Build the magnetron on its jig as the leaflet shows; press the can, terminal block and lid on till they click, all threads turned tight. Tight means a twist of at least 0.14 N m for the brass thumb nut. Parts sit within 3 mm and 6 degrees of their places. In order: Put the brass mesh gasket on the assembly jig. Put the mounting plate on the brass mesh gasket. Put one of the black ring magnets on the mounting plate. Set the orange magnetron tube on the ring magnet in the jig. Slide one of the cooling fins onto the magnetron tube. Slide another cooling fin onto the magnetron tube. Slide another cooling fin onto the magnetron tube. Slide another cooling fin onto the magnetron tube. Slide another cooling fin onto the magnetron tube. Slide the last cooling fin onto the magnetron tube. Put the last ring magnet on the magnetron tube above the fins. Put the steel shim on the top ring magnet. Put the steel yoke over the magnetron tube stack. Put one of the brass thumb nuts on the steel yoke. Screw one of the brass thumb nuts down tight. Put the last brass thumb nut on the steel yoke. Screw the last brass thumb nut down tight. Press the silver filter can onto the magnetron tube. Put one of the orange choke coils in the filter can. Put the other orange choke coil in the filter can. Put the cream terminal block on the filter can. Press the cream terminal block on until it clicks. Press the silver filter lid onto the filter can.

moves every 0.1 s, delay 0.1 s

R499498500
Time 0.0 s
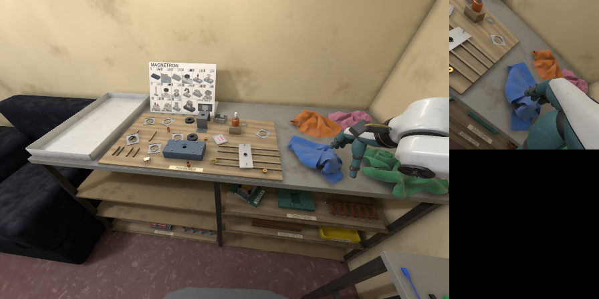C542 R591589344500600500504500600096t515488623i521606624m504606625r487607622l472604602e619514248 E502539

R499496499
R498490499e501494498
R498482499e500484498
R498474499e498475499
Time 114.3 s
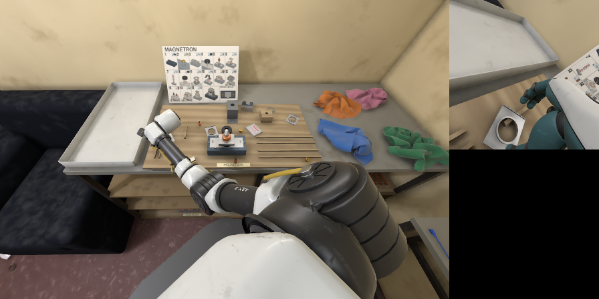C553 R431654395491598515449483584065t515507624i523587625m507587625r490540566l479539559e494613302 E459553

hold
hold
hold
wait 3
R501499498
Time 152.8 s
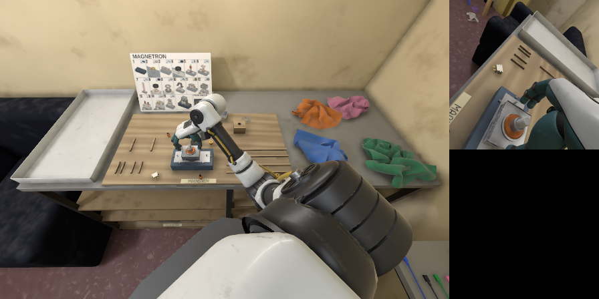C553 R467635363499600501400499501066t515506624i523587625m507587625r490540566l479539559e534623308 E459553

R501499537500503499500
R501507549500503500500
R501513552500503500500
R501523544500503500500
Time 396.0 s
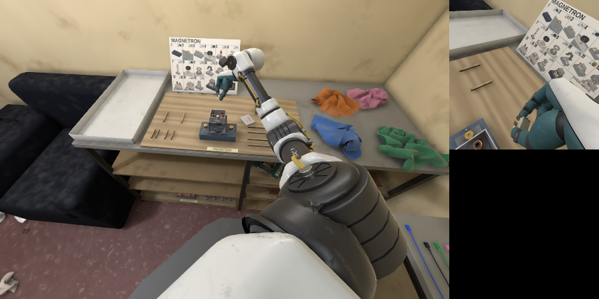C553 R498619422465592481460503592007t516531624i515561625m507545563r490543556l478542550e549596335 E459553

R503499512496517511500
R503505512497518511500
R503514511498517511500
R503532508499513509500
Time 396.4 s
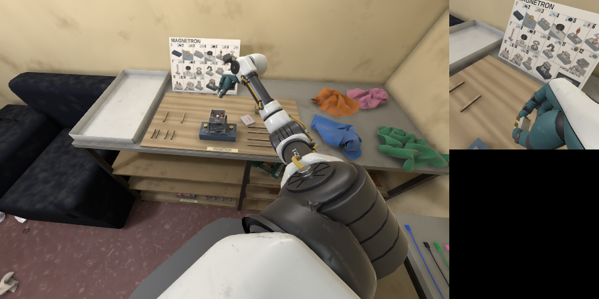C553 R499621428447584487482504598007t514531624i516561625m507545563r490543556l478542550e551597334 E459553

R502548504499507505500
R500556500500503502500t503518494i503481493
R499554499t504522492i504478491
R500548498t504525490i504475489
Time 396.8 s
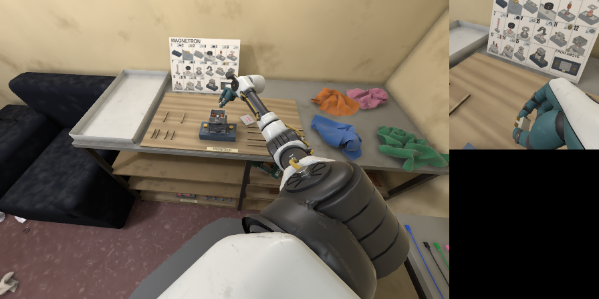C553 R499642429442581490488504599007t514531624i517561625m507545563r490543556l478542550e548603330 E459553

R500539498t504528489i504471487
R500528498t505531487i502468484
R500519498t506529488i502469485
R500509498t507521492i502477490m499501499r500501499
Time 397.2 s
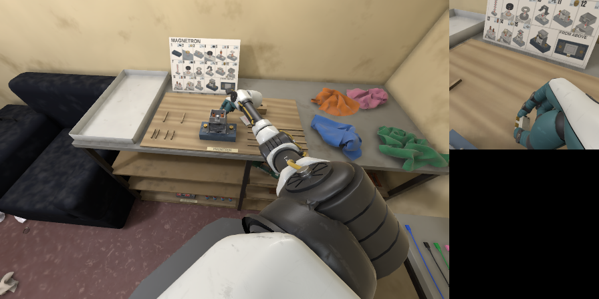C553 R499655430442581490488504599006t512532624i517560625m507545563r490543556l478542550e543604331 E459553

Rt506515495i501484494
Rt506516495
hold
Rt502517495m500499501
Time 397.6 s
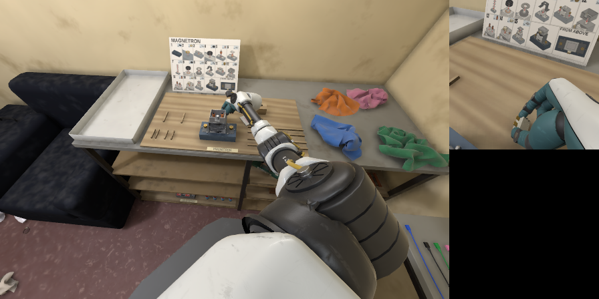C553 R499656429442581490489504599008t517530624i515561625m506546562r490544555l478542550e543604331 E459553

hold
hold
R500497498
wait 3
R500498497500500497500t500517494
R500498497501499493500
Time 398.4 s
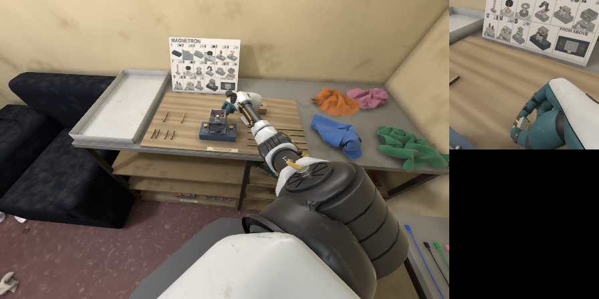C553 R499656429443581490489504599007t517530624i515560625m506545563r490544555l478542550e543604330 E459553

R499499498502498491500
R498499498502498490500
R498500498502498490500
R499499498502498490500
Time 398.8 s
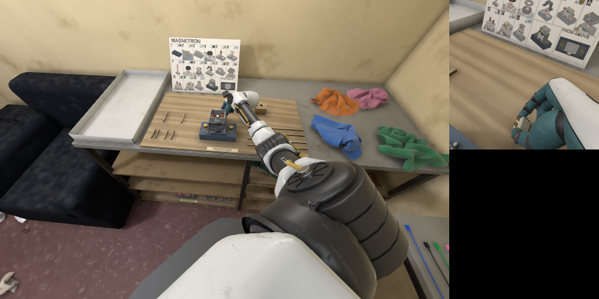C553 R499657429453588491487503599007t516530624i515561625m506545563r490544555l478542550e540605330 E459553

R499499498502498490500
R499499498502499490500
R499500498502499490500
R499500498502498490500
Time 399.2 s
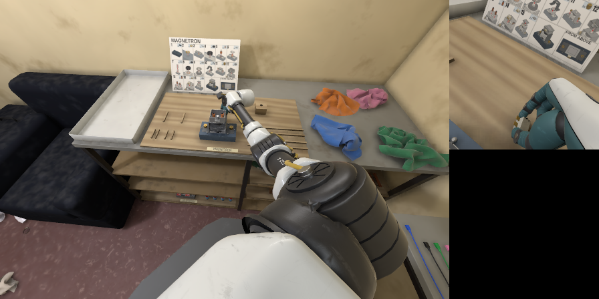C553 R500658429466594492485503599007t516530624i515561625m506545563r490544555l478542550e536605330 E459553

R498500498502498490500
R499500498502498490500
R499500498503498490500
R499500498503498490500
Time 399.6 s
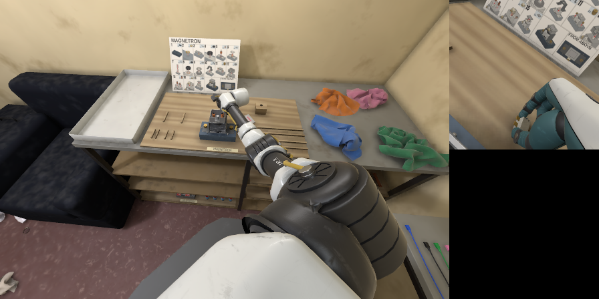C553 R500659429479598494483502598007t516530624i515561625m506545563r490544555l478542550e532606329 E459553

R498500498503498490500
R498500497502498490500
R499500498502498491500
R499500498502499492500
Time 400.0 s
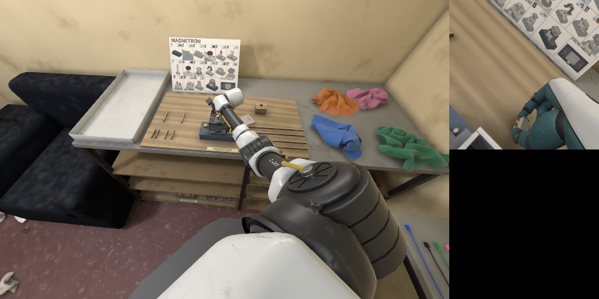C553 R500660429493600497480502598007t516530624i515561625m506545563r490544555l478542550e528606329 E459553

R499502498
R500503498501500498500
hold
Rt501521493i504480492
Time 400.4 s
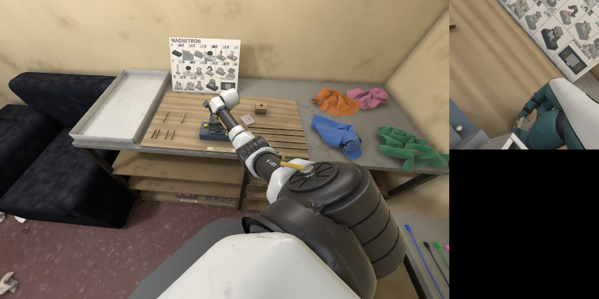C553 R500660429499600499480501598007t516530624i516560625m506545563r490544555l478542550e526606329 E459553

Rt501524492i504477491
Rt502528489i505474488
Rt502531487i504471486
Rt501516495i502485495
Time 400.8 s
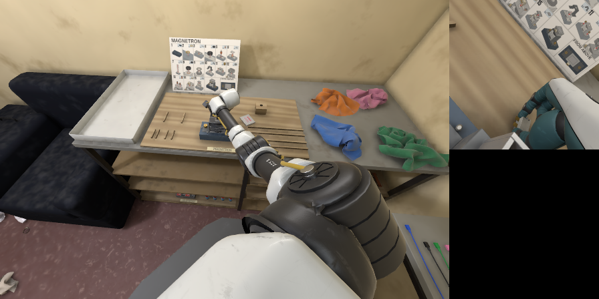C553 R500661429499600498479501598007t515530624i516560625m506545563r490544555l478542550e526606329 E459553

Rt501500500i501500500
Rt501498500i500503500
Rt501496500i501505500
Rt500491500i500511500m500500502r500499502l500499501
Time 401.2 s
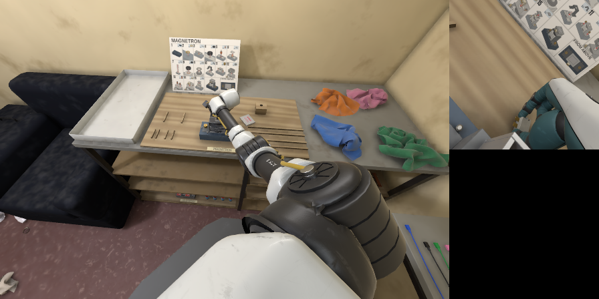C553 R500661429499600498479502598011t516528624i516562625m506545563r490544555l478542550e526606329 E459553

Ri499511500m500497504r500497504l500499503
Rt500496500i499507500m500498508r500497507l501498506
Ri499502500m500499507r500499504l501499504
R500498498t500501500m500501506r500500502
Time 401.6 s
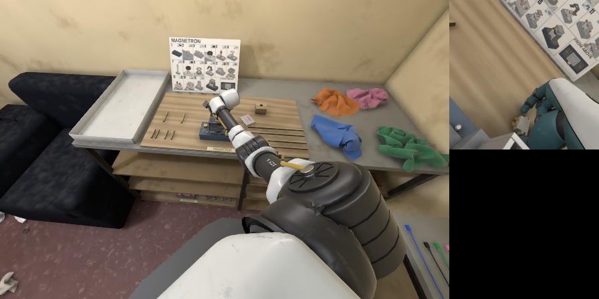C553 R500661429499600498480502598022t515521624i516572625m506542569r490541561l478540554e526606329 E459553

R500496498m500501504r500500502l500500502
R500491498
R500485498r500500502
R500482498r500500502l500500502
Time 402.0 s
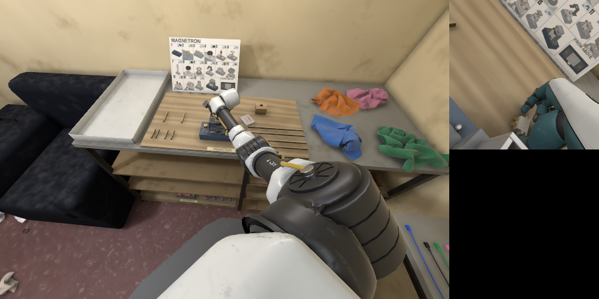C553 R500660429499600498479502598022t515521624i515572625m506543573r490541563l478540557e527606328 E459553

R500481499r500500502
R500485499r500500502
Rl501500501
hold
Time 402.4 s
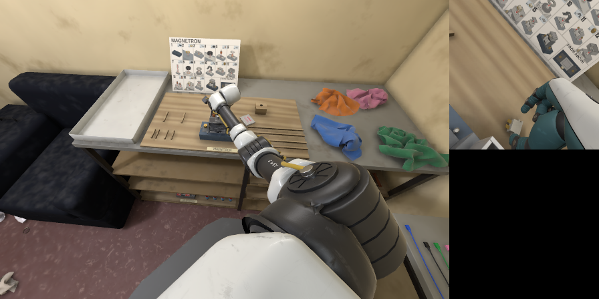C553 R500654429499600499480501598022t515521624i515572625m506543574r490541565l478540559e528606328 E459553

Rr500499501
hold
R500496499
R500488499
R499481499500500502500
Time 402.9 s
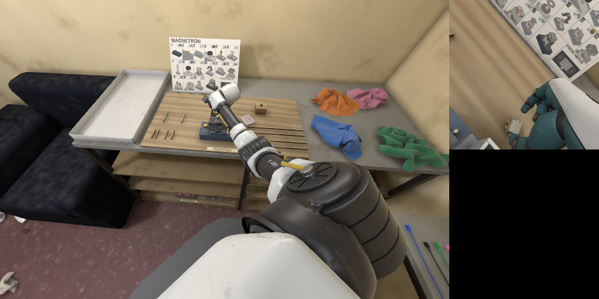C553 R500653429499600499480501598022t515521624i515572625m506543574r490540566l479539559e528606329 E459553

R496482499499500506500
R494490500498499509500
R494496500498499510500
R495498500498500510500
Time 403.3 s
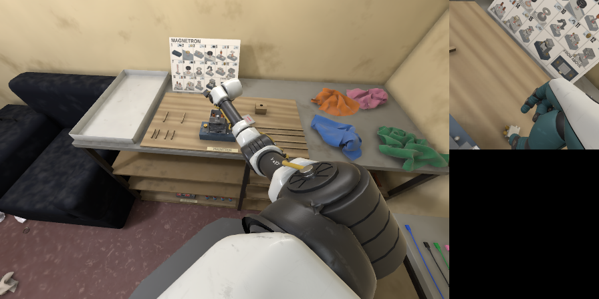C553 R498649430489599497479501598022t515521624i515572625m506543574r490540566l479539559e531605330 E459553

R496499500499500508500
R497499500499500505500
hold
R499498498500500501500
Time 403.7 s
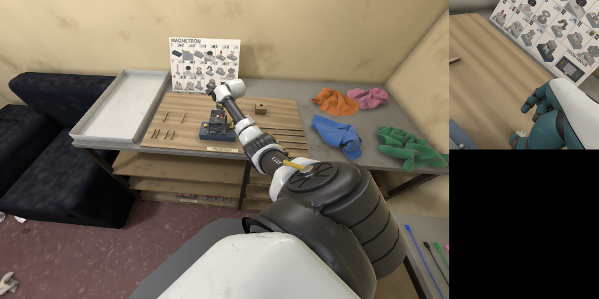C553 R496649430481598495479501598022t515521624i515572625m506543574r490540566l479539559e531604331 E459553

R500498498
hold
hold
B502503497
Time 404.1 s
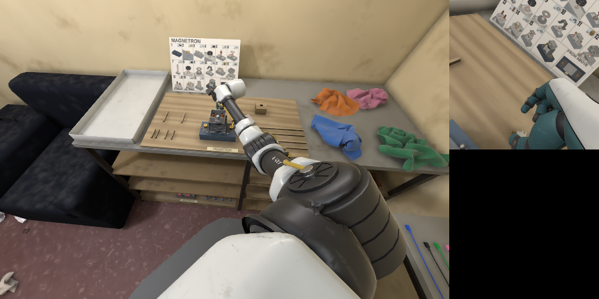C553 R496649430480598495479501598022t515521624i515572625m506543574r490540566l479539559e532604330 E459553

B508511489
B517522477
B525532466
B532540459
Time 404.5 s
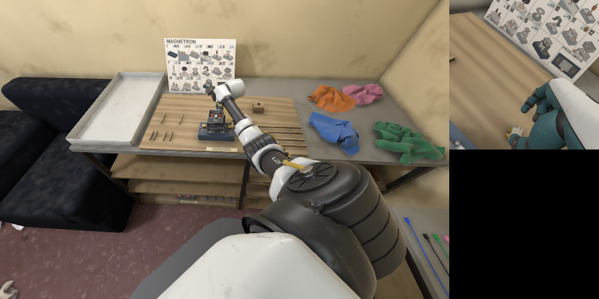C553 R494649429480598495479500598022t515521624i515572625m506543574r490540566l479539559e529605330 E459553

B537546453
B539548450
B538546450
B534541456
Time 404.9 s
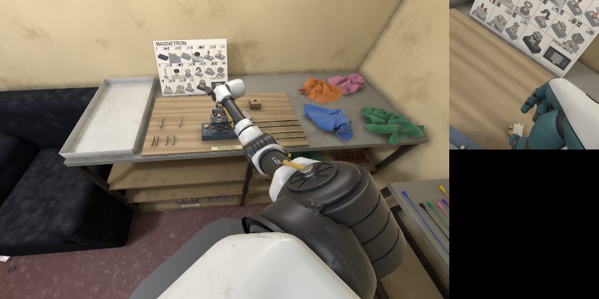C553 R496649430481598495479501598022t515521624i515572625m506543574r490540566l479539559e533605331 E459553

B528535463
B520526472
B512515483
hold
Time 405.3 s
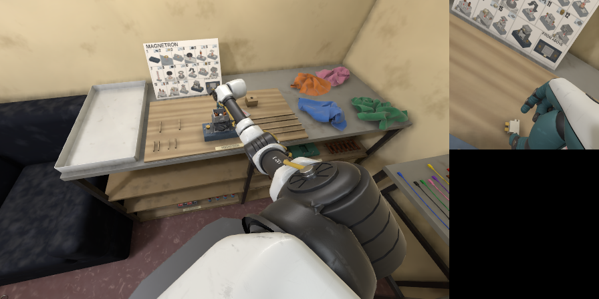C553 R498649430481598495479501598022t515521624i515572625m506543574r490540566l479539559e535604331 E459553

hold
hold
hold
hold
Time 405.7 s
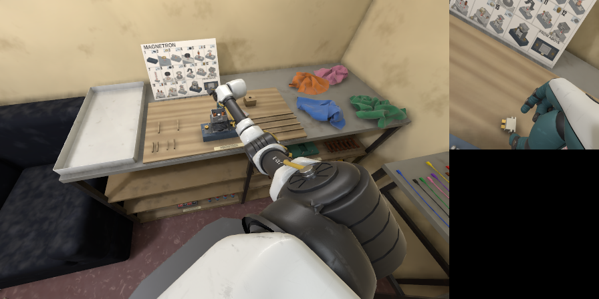C553 R496649430480598495479501598022t515521624i515572625m506543574r490540566l479540559e531604330 E459553

hold
hold
hold
hold
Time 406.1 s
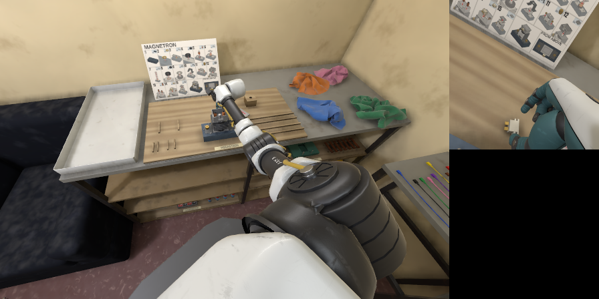C553 R496649430480598495479501598022t515521624i515572625m506543574r490540566l479539559e532604331 E459553

hold
hold
R499501499500500503500
R498504500500500505500
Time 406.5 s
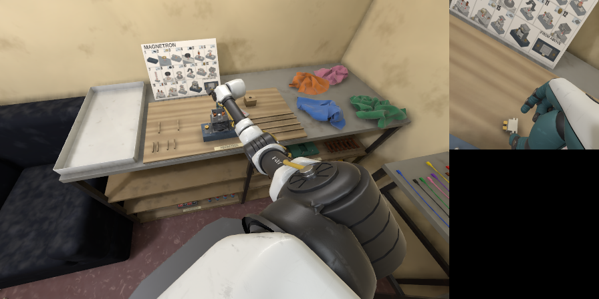C553 R496649430479598495479500598022t515521624i515572625m506543574r490540566l479539559e532604331 E459553

R498507501499500506500
R498509501499500506500
R499509500
R500508498500501502500
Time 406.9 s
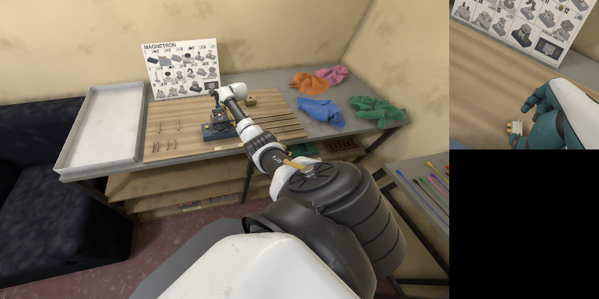C553 R495653431472596494479500598022t515521624i515572625m506543574r490540566l479539559e532603331 E459553

R499504498
hold
hold
hold
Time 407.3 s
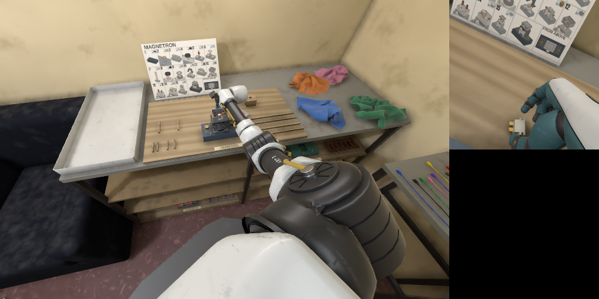C553 R495655431471596494479500598022t515521624i515572625m506543574r490540566l479539559e532604331 E459553

R500492498
R500486498
R501484498
R500487498
R500492498
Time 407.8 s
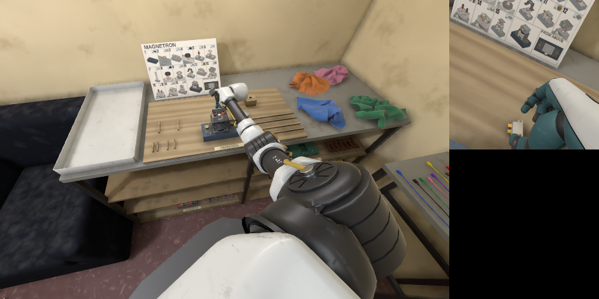C553 R495651431471596494479500598022t515521624i515572625m506543574r490540566l479539559e533604331 E459553

hold
hold
hold
B503500500
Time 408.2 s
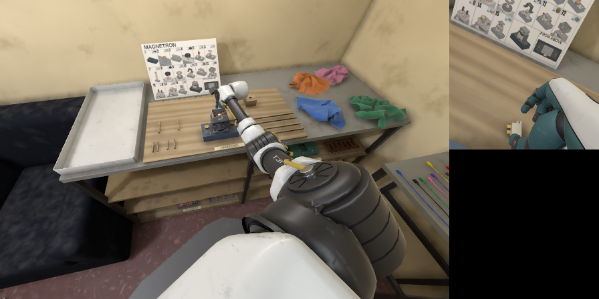C553 R495650431471596494479500598022t515521624i515572625m506543574r490540566l479539559e533604331 E459553

B511500499
B521500499
B530500498
R496501503 B537500498
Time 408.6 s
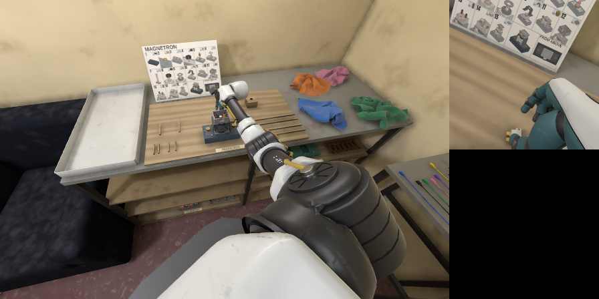C553 R494649431471596494479500598022t515521624i515572625m506543574r490540566l479539559e532604333 E459553

B539500498
B535500498
B528500498
B518500499
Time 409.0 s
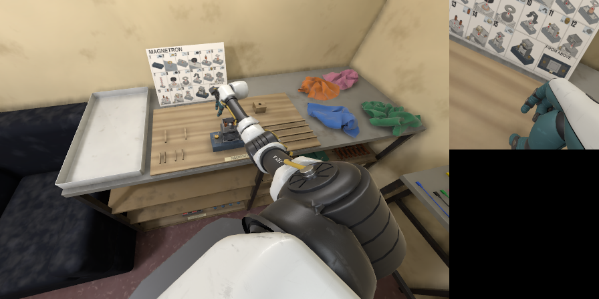C553 R495651430472596494479500598022t515521624i515572625m506543574r490540566l479539559e535604330 E459553

hold
hold
hold
hold
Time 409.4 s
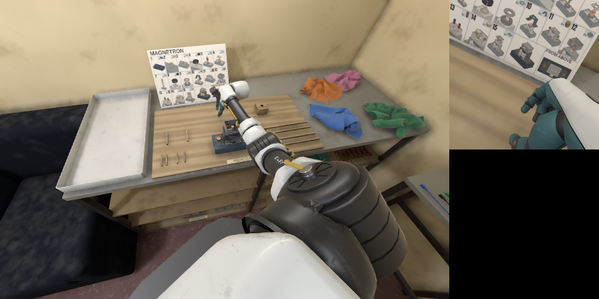C553 R495649431471596494479500598022t515521624i515572625m506543574r490540566l479539559e534604331 E459553

hold
hold
hold
hold
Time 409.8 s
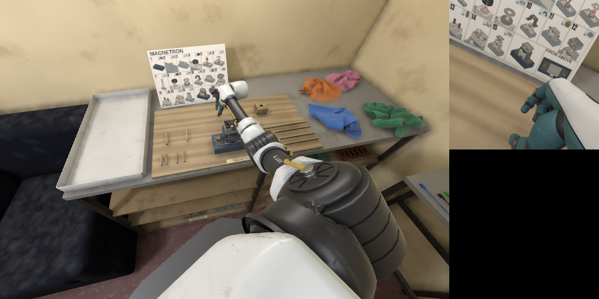C553 R495650431471596494479500598022t515521624i515572625m506543574r490540566l479539559e533603331 E459553

hold
hold
hold
R504499492500497500500
